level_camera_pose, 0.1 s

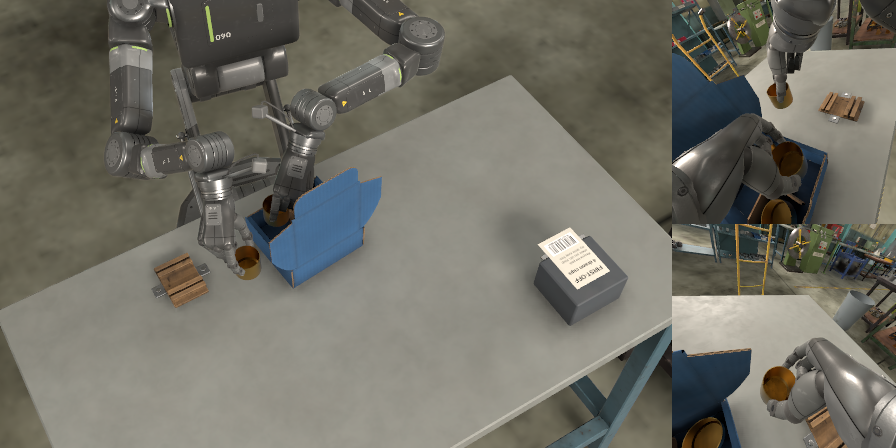R -198 1489 987, 34 94 -8, -23 0 -97, 32, tips 15 13 124, 15 76 125, 6 45 63, -10 42 56, -22 42 51. L -142 1513 1133, -29 96 3, 10 0 99, 33, tips 15 -14 124, 16 -78 125, 6 -45 62, -10 -42 56, -22 -41 51. Base. Camera 1634, -1 81 58, 100 1 0
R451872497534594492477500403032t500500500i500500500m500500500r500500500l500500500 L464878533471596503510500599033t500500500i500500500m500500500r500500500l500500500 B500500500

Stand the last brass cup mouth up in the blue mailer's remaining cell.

R451872497534594492477500403018t501516498i502485497r500500501l501499501 L464879533470595503510500600018t501485498i501515497r500500501l501501501
